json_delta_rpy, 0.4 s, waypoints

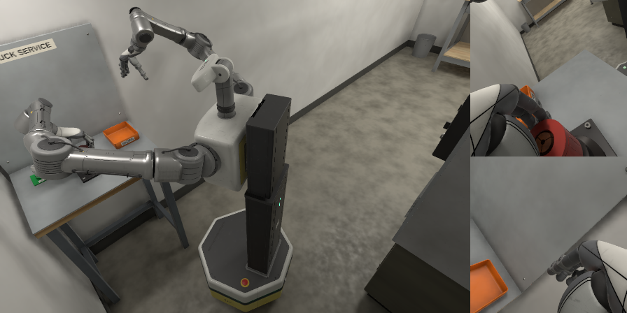R 594 -128 1190, 0 0 -100, 100 0 0, 104, tips 9 -10 133, 25 112 135, 7 113 135, -11 113 131. L 665 224 985, 0 2 -100, 36 93 1, 48, tips 13 -19 134, 26 -84 135, 6 -82 135, -11 -77 131. Base. Camera -335 735 1751, 33 -65 -68, -91 -41 -4

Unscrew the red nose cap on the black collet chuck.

{"right": {"position": {"x": -0.4, "y": 0.0, "z": 0.1}, "rotation": {"roll": 0.0, "pitch": -0.1, "yaw": 0.0}}, "left": {"position": {"x": -2.1, "y": 1.4, "z": 0.2}, "rotation": {"roll": -0.3, "pitch": -0.1, "yaw": 49.4}, "grip": 0.32, "thumb": {"thumb_x": 4.0, "thumb_y": -40.0, "thumb_z": -13.0}, "index": {"index_x": -2.6, "index_y": 22.8, "index_z": -4.9}, "middle": {"middle_x": -0.8, "middle_y": 13.6, "middle_z": -3.9}, "ring": {"ring_x": 0.0, "ring_y": 0.1, "ring_z": 0.0}}, "base": {"forward": 0.1, "left": -0.1, "turn_left": 0.0}}
